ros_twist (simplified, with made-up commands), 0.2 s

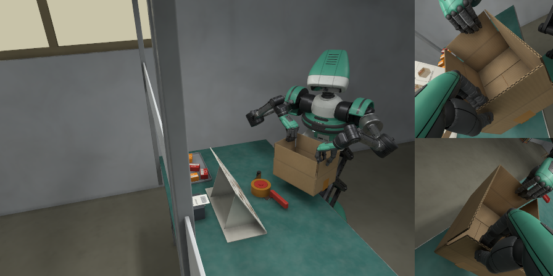R 426 -19 263, 1 0 -100, 16 99 0, 0, tips 15 37 124, 18 50 125, 4 52 125, -13 51 122, -29 51 109. L 539 230 260, 1 -1 -100, 16 99 -1, 0, tips 15 -37 124, 21 -50 125, 4 -50 125, -12 -51 121, -28 -49 109. Base. Camera 1768 697 1021, -62 -64 -45, -70 71 -5

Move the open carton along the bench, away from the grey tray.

right_twist: {linear: {x: -0.001, y: 0.005, z: 0.001}, angular: {x: 0.00, y: 0.00, z: -0.03}}
right_gripper: {position: 0.000}
right_thumb: {thumb_x: 0.000, thumb_y: 0.000, thumb_z: 0.000}
right_index: {index_x: 0.000, index_y: 0.000, index_z: 0.000}
right_middle: {middle_x: 0.000, middle_y: 0.000, middle_z: 0.000}
right_ring: {ring_x: 0.000, ring_y: 0.000, ring_z: 0.000}
right_little: {little_x: 0.000, little_y: 0.000, little_z: 0.000}
left_twist: {linear: {x: 0.007, y: 0.001, z: -0.001}, angular: {x: 0.00, y: 0.00, z: -0.03}}
left_gripper: {position: 0.000}
left_thumb: {thumb_x: 0.000, thumb_y: 0.000, thumb_z: 0.000}
left_index: {index_x: 0.000, index_y: 0.000, index_z: 0.000}
left_middle: {middle_x: 0.000, middle_y: 0.000, middle_z: 0.000}
left_ring: {ring_x: 0.000, ring_y: 0.000, ring_z: 0.000}
left_little: {little_x: 0.000, little_y: 0.000, little_z: 0.000}
cmd_vel: {linear: {x: 0.000, y: 0.000}, angular: {z: 0.00}}
